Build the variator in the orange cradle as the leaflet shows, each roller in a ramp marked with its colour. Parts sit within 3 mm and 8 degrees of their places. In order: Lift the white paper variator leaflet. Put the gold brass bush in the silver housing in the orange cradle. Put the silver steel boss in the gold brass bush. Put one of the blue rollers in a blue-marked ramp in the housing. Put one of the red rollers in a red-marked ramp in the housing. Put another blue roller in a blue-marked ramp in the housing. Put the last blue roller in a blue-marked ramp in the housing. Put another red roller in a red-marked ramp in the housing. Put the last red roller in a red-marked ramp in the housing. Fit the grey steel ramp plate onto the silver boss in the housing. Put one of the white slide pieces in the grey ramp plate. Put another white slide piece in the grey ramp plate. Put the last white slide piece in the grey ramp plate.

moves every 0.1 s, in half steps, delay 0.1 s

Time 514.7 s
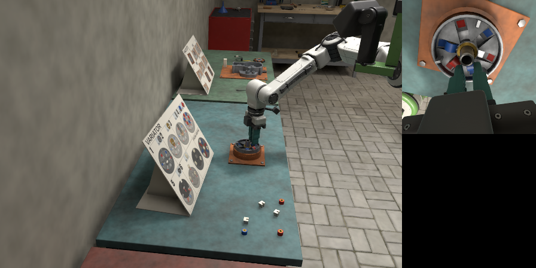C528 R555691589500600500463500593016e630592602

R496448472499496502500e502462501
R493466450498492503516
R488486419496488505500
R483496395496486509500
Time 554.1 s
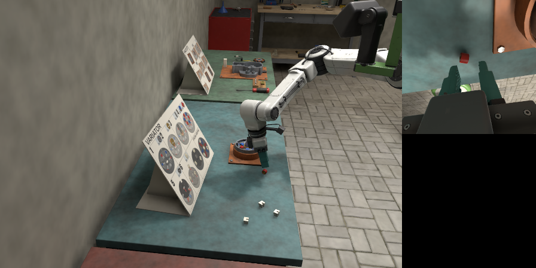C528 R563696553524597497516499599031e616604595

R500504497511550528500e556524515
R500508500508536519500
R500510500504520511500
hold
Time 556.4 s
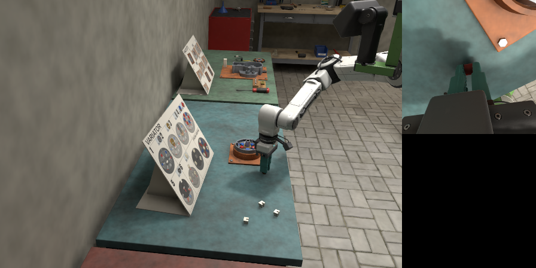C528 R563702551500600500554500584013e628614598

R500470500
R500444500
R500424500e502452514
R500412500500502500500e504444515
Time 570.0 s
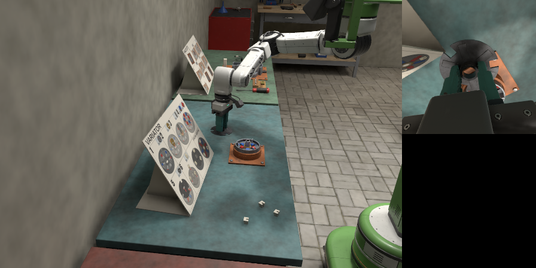C528 R525681598500600501554500584028e578604662

R612500447498510499500
R591502455500508500500
R568508466500506500500
R539514482
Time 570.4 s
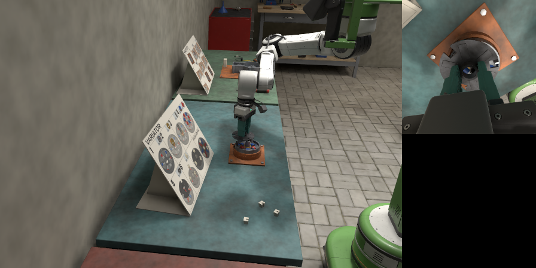C528 R546682588499600500559500581028e582608664

R516516492
R505510496
hold
hold
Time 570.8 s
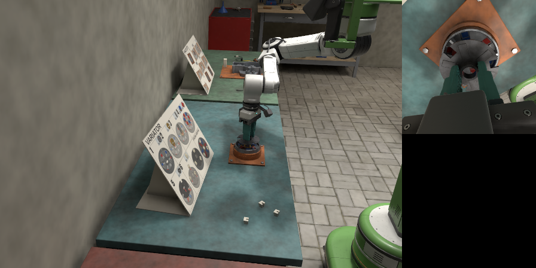C528 R549685586500600500560500580028e583612664

hold
R498500506500502500500
R498500509
R500502507
R500504503
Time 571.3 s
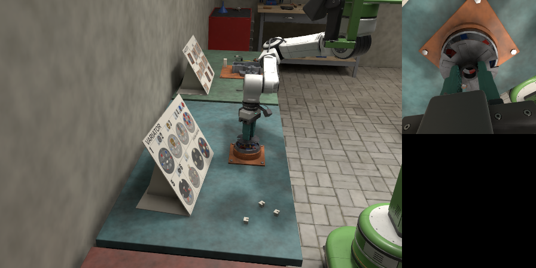C528 R549685587500600500560500580028e584612664

hold
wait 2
R500500500
R500504500
R500508500
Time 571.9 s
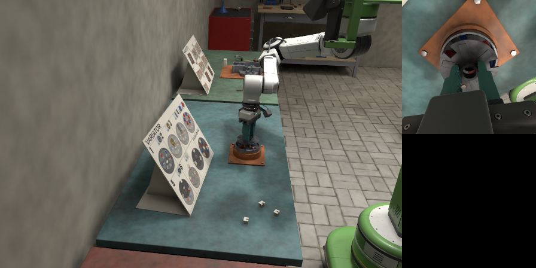C528 R549686587500600500560500580028e584612664

R500510500
R500510500
R500510500e497498498
R500508500
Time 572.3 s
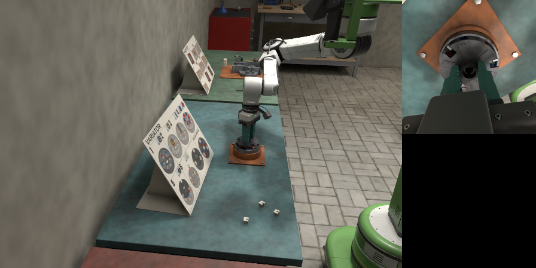C528 R549688587500600500560500580028e584614664

R500508500
R503510500
R502510501
R500508500
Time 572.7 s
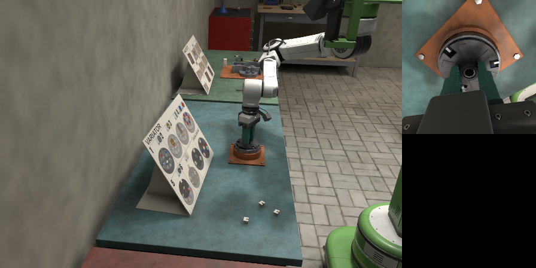C528 R549690587500600500560500580028e584614664

R500508500
R500506500
R500502500
R500500500
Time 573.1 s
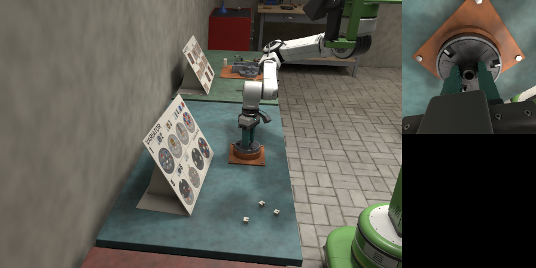C528 R549692587500600500560500580028e584615663

hold
hold
R500500500500500500510
R500500500500500500508
hold
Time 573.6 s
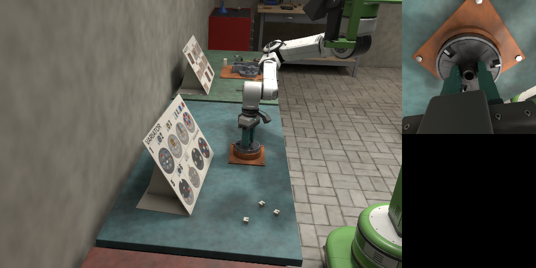C528 R549692587500600500560500580028e584615663

hold
hold
hold
R500496500
R500484500
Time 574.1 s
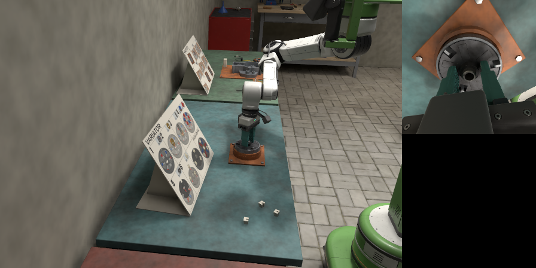C528 R549692587500600500560500580036e584615663

R501470498
R502458494500494500500
R500454483500484500500
R500468463500464500500
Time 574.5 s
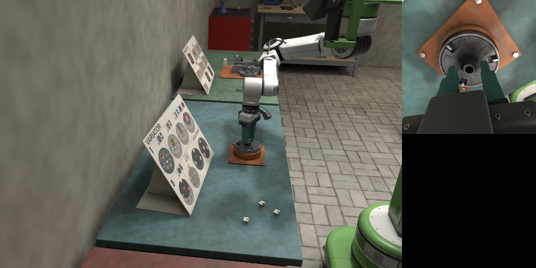C528 R549687587500600500559500581036e584613664

R503486442500446500496e447474461
R506496422501428498500
R504498411501418498500
R505500406498414499500
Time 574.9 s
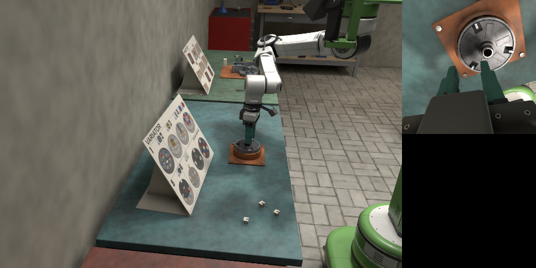C528 R550683576500600501526499597036e573607656

R504500408498414499500e438484419
R504500408500412500500e440478413
R502498407499412502500e447480411
R505498406498414499500e454482408
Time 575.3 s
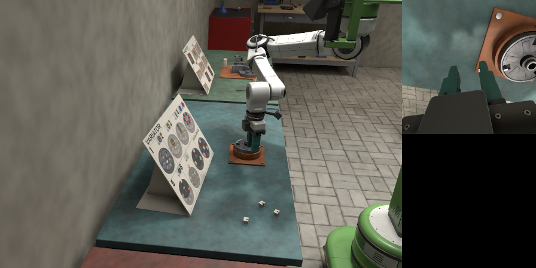C528 R550683556500600501464500593032e560604639

R505498409498414499500e459478407
R504500408499412502500
R504500408499412502500
R505500406500412500500
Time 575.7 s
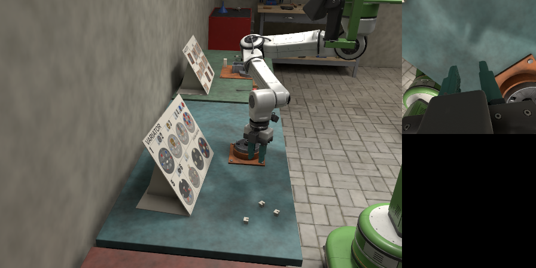C528 R551683537500600500415500553032e551600619

R505506406500414500500e484488398
R504520408500414500500e491498398
R504534411498414499500e498508399
R505546414498418499500e505520406
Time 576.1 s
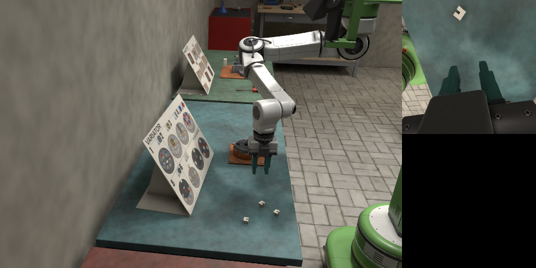C528 R552685517500600501400500493032e547598598

R505550424499428502500e510524420
R502540447499448502500e510520440
R501524468499468502500
R501510486500484500500
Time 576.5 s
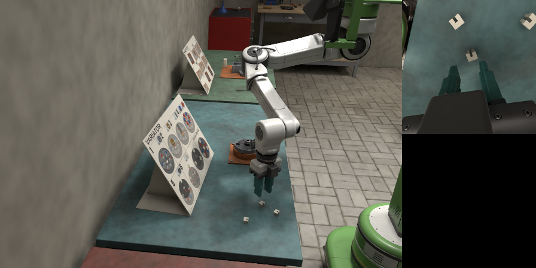C528 R553694501500600501416501445032e549602580

hold
hold
hold
hold
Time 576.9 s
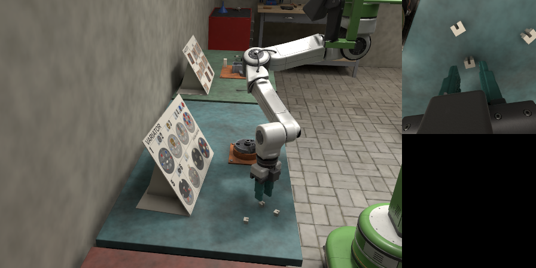C528 R553696499500600501421501439032e550603578

R499506502499494502500
R498514503497490500500
R498526503498492499500
R499532502500496500500
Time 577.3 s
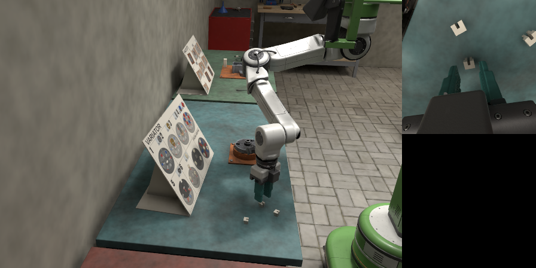C528 R553697500500600500423500436032e550604579

R500528500
R500518500
R500508500
R502504501
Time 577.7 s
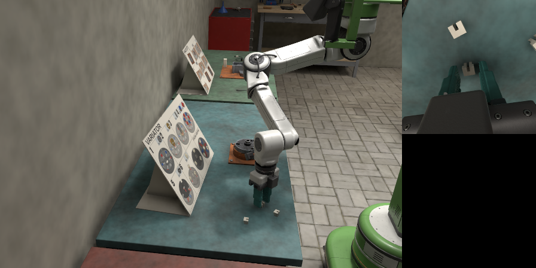C528 R552703500500600500424500435032e551608578

hold
R500500500500500500468
hold
hold
hold
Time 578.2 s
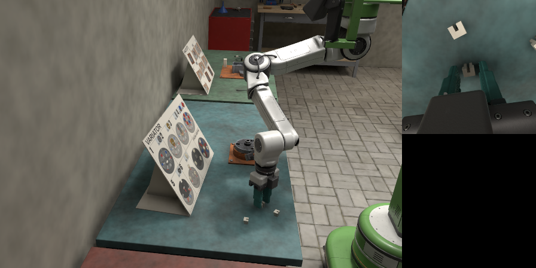C528 R552703500500600500424500435032e551608578

hold
hold
hold
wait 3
R502484501
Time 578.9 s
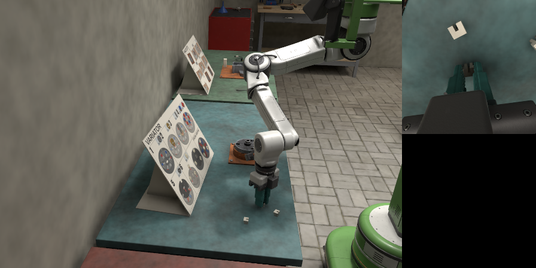C528 R552703500500600500424500435017e551608578

R501466506e493474510
R499436522500502500500e487454528
R499416544500504500500e483440550
R500412577501506498500e483436582
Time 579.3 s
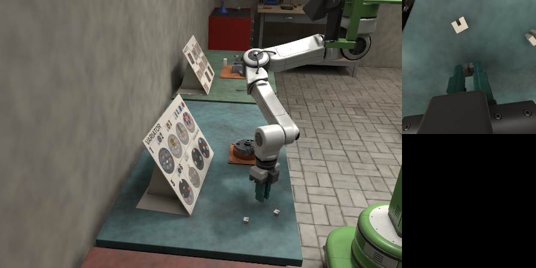C528 R552696502500600500424500435017e549603581

R501426606501510498500e490444607
R502450624501512498500e500456627
R503476632501512498500e511472628
R502494634500512500500e521480628
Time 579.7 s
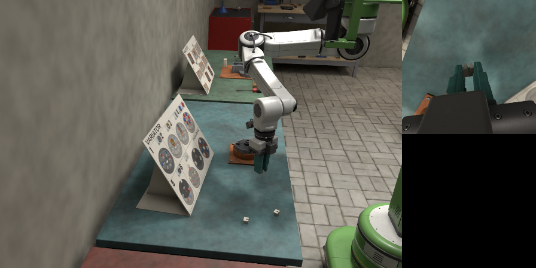C528 R553681522500600500420500440017e547591602

R502500634500512500500e529480624
R504502635501512498500e539482624
R502498634501512498500e549476621
R503502627500512500500e558482613
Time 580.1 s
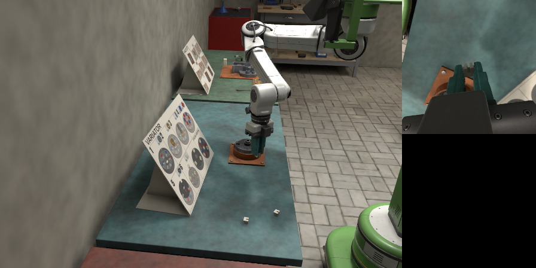C528 R553680546500600500415500447017e553587629

R503510617500512500500e559484599
R502524591500510500500
R502532561502506501500
R502534531
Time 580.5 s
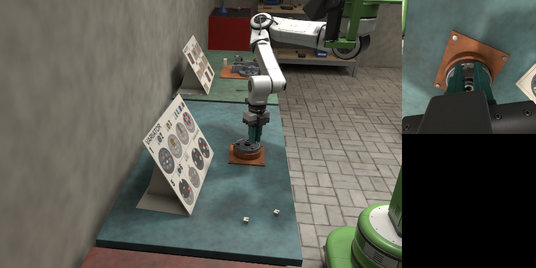C528 R553682574500600499411500455017e565584650

R500524510
R500512500
hold
hold
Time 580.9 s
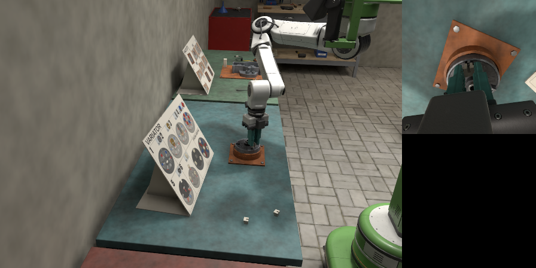C528 R554688578500600500410500456017e567588652

R499500502498500499500
R498500503495500496500
R498502506489500494500
R498502506486500495500
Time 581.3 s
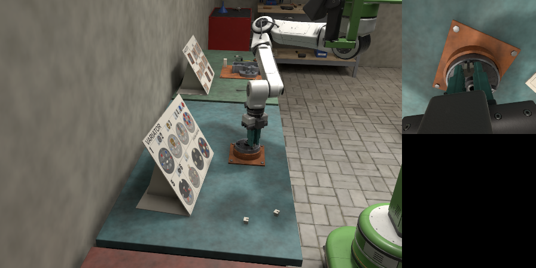C528 R553688578501600498410500456017e567588653

R499502504486500495500
R500504503488500493500
R499504502491500496500
R499502502497500498500
